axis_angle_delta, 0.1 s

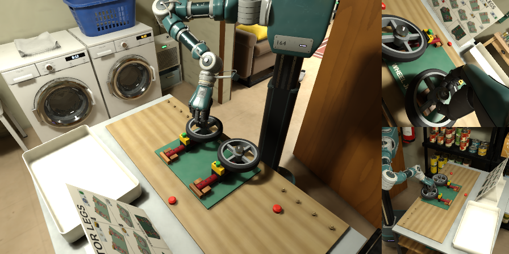R 383 -215 107, -1 -1 -100, 100 4 -1, 31, tips 15 23 124, 23 70 125, 6 69 125, -10 41 62, -22 40 55. Base. Camera 1060 118 703, -67 -39 -64, -47 88 -5

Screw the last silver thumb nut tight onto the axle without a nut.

position: 0.1 0.0 0.1; rotation: 0.03 -0.02 1.00 20.0; thumb: 0.0 0.0 0.0; index: 0.0 -0.1 0.0; middle: 0.0 0.1 0.0; ring: 0.0 -0.1 0.3; little: 0.0 0.0 0.1
base: 0.0 0.0 0.0
